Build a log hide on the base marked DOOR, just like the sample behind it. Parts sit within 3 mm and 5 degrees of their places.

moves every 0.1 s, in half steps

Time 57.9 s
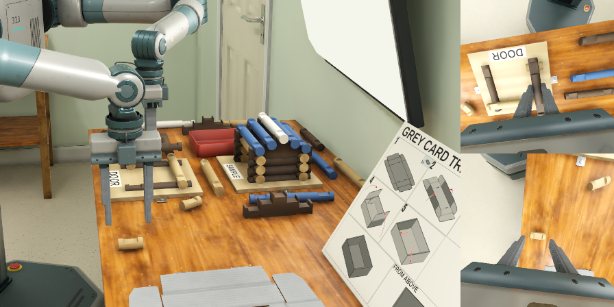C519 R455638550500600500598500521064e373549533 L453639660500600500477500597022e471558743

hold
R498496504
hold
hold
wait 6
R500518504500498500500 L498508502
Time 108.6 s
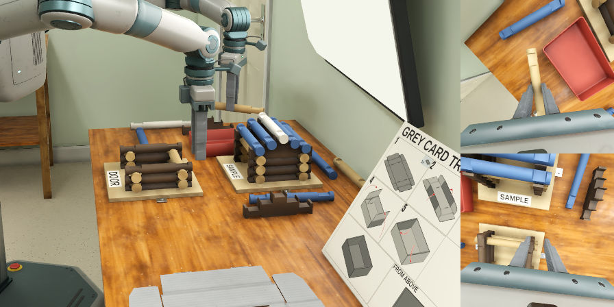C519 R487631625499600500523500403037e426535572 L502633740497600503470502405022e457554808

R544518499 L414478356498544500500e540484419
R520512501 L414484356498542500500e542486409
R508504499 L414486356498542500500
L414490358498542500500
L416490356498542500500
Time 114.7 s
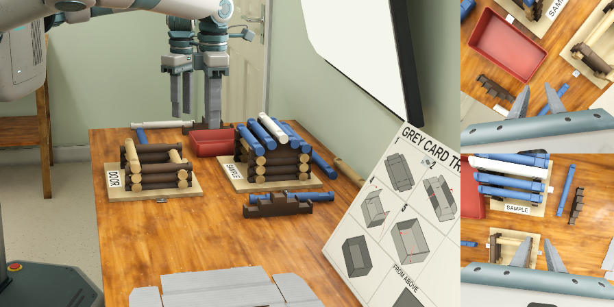C519 R493611625500600500523500403037e425526575 L470629709500600499451499413039e465550791

L547506633502456500500e450512612
L547504623500458500500e449510600
L540502607500464500500
L530502588502470500500
L520502563502480500500
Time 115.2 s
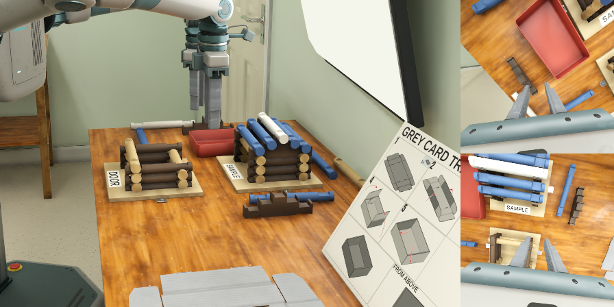C519 R493611625500600500523500403037e425526575 L479630733500600499477499403039e454552813

L513500541502486498500
L508500522
hold
hold
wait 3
R498498498 L498498496
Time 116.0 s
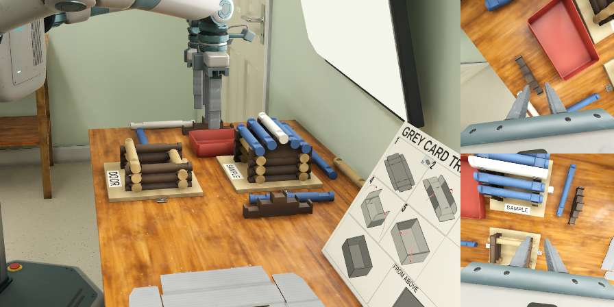C519 R493611625500600500523500403037e425526575 L481630737501600500481500402039e451552816

hold
R498498496 L498496496
hold
hold
hold
B500499501
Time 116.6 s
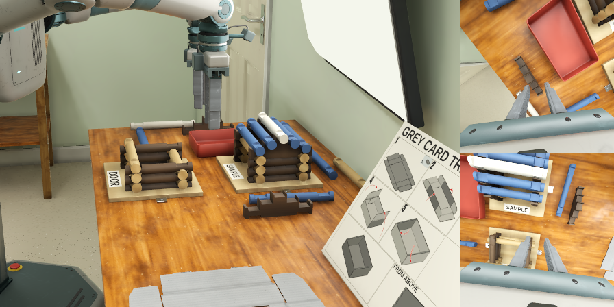C519 R493611625500600500523500403037e425526575 L481630736501600500481500402039e452552816

B502493509
B506481523
R498500498 B512466539
B516454553
L499498492 B519446564
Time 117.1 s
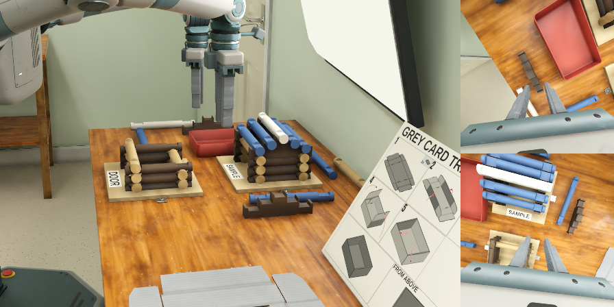C519 R502611629500600500533499406037e440526572 L478630738501600500491500400039e441552814

B521442569
B522442570
B521445567
B518452559
B514462547
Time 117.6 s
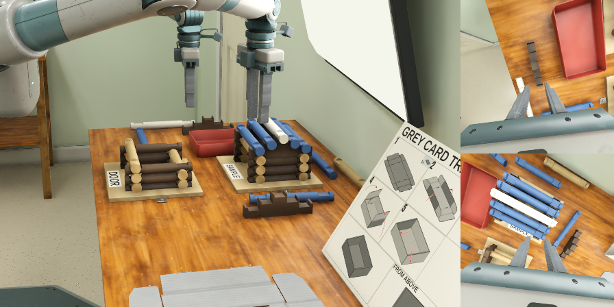C519 R521611640500600500555500416037e474526571 L472630740501600500515500401039e418552806

B509474531
B504488515
hold
hold
hold
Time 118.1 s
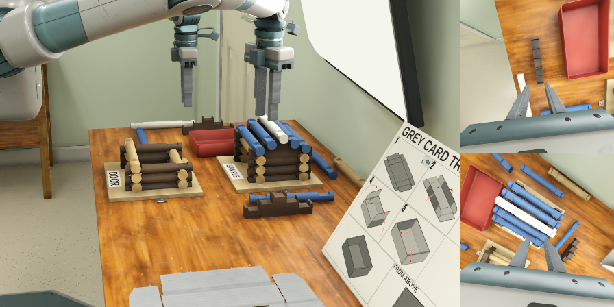C519 R525611644500600500559500420037e482526571 L470630742501600500521500402039e412552804

hold
hold
hold
hold
hold
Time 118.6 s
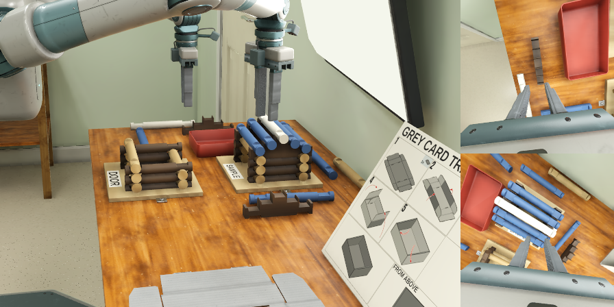C519 R525611644500600500559500420037e482526571 L470630741501600500521500402039e413552803

R506498502498496498500 L514502499
R518498503496490496500 L532504500
R539500507491478493500 L560510498500502500500
R559502514487468489500 L578514499
R584504520483454483500 L574516499500504500500
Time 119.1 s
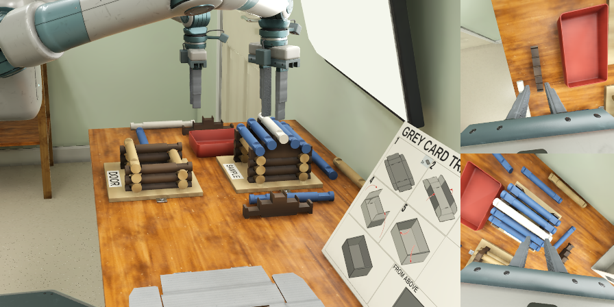C519 R531611645504600496567494426037e484527576 L479632741500600500520500402039e418553800

R602506527481444479500 L556512500
R614516530480436473500 L530504500
R619528532482434469500 L512500499
R617542532486432465500e514540551
R609556533488432465500 L500498498
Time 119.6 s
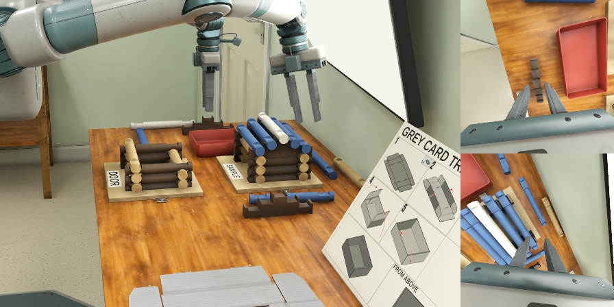C519 R554616651525596489589473464037e487533591 L486633742500600500519500402039e422555797

R594564529492436467500
R576568527496442472500
R549568519499450480500
R527568510501454486500
R516568505502462500500
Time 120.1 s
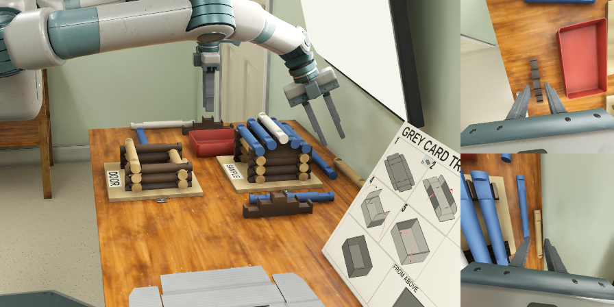C519 R569630657544590499590456503037e490543592 L486633742500600500519500402039e422555797

R520564499501468512500
R532554500499476520500
R538544499498482522500
R534530502499488520500
R522518500499492514500
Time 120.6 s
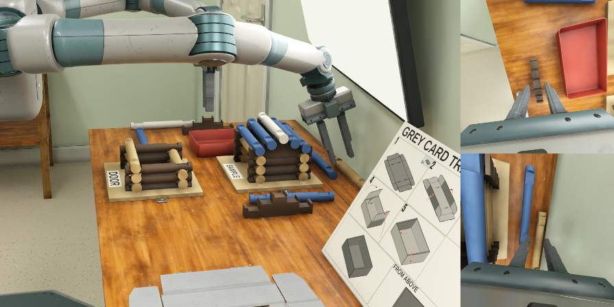C519 R576642657532595506592468520037e491557599 L486633742500600500519500402039e422555797

R510508499
R502502498500498502500
hold
hold
hold
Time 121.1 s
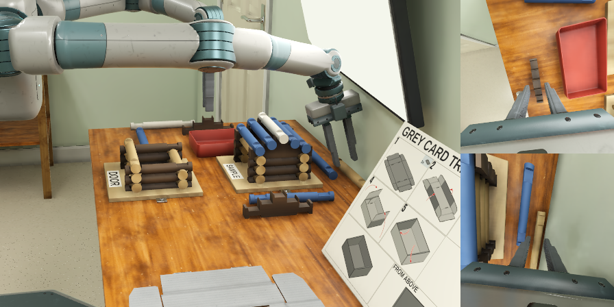C519 R578643657528596507593471522037e491560602 L486633742500600500519500402039e422555797

R500508500
R504520500
R506530500
R508532499
R506526500
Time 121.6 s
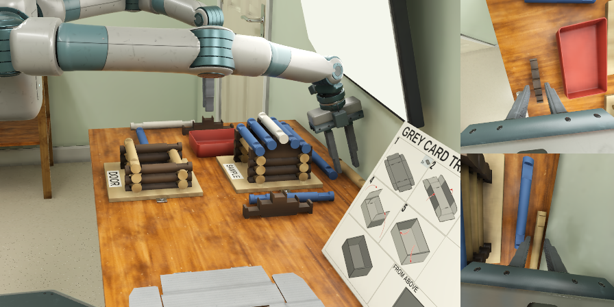C519 R579648657528596507593471522037e491564605 L486633742500600500519500402039e422555797

R504518502
hold
hold
hold
R498498496500500500463
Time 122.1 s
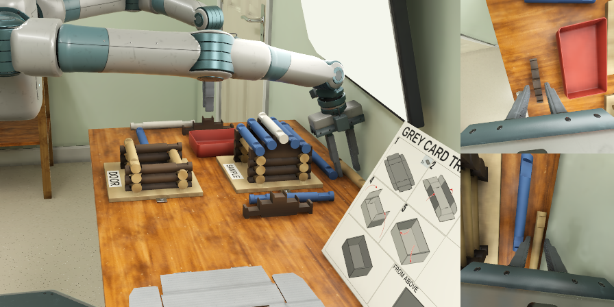C519 R580650658528596507593471522036e491566607 L486633742500600500519500402039e422555797

hold
hold
R496498496
hold
hold
R496496498
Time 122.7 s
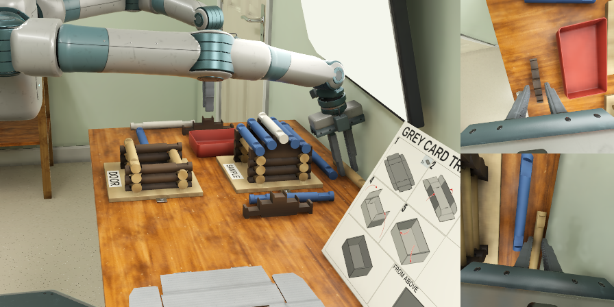C519 R580650657528596507593471522024e491566607 L486633742500600500519500402039e422555797

R494486498500502498500
R490472499500502494500
R488458505503502482500
R487450513504502470500
R483446521507504461500e498424446
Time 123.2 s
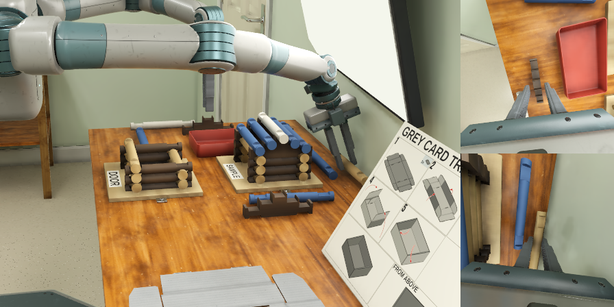C519 R579645658537593506590463520024e491559600 L486633742500600500519500402039e422555797

R470432526507504459500e493412456
R450410528507504459500e487400461
R423394519506504472500
R400388505503502492500
R383394490501500512500
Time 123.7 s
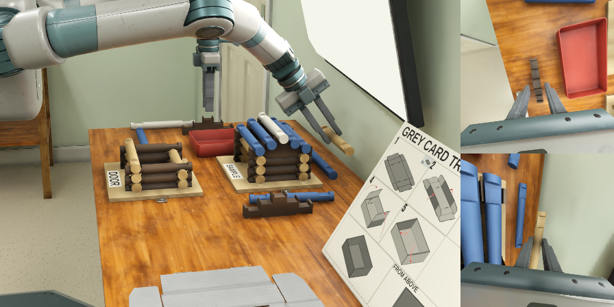C519 R568627663559580509579440516024e488537589 L486633742500600500519500402039e422555797

R368404481500498524500e470414448
R356422478498498524500
R346442479497496520500
R338464481497496516500
R336488479497498516500e477462463
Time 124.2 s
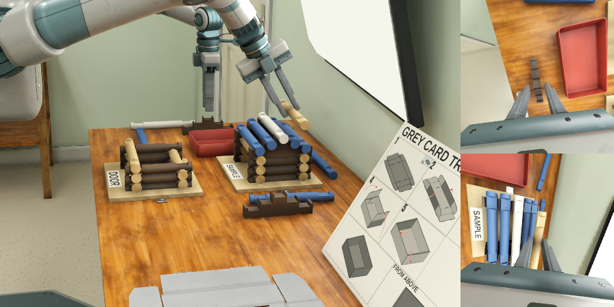C519 R538611659548587510585451518024e482521577 L486633742500600500519500402039e422555797

R334512478497498518500e482470475
R336532475495498520500
R336544475495498520500
R338550475495500520500e504508500
R340552477495500520500e507510512
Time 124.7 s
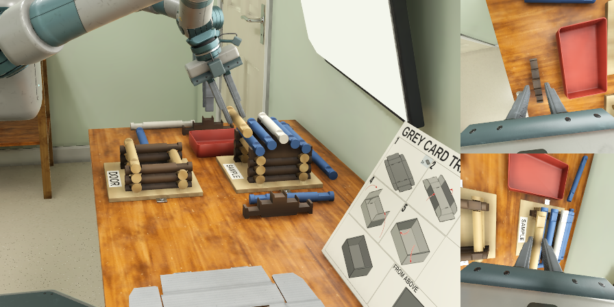C519 R504617655538592509590461520024e479517573 L486633742500600500519500402039e422555797

R342552477495500518500e510512523
R354550478495498518500e512516527
R372544481495498516500
R399536485
R427526489497500510500
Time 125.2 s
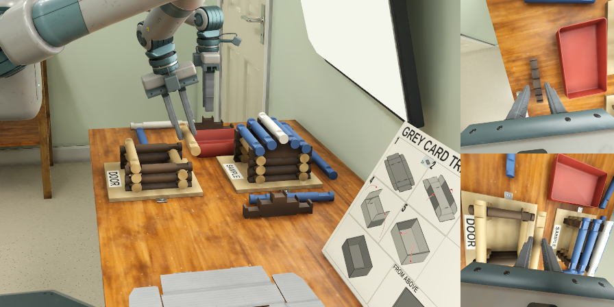C519 R475627651527596507593472522024e481519577 L486633742500600500519500402039e422555797

R455516493
R476506496
hold
hold
hold
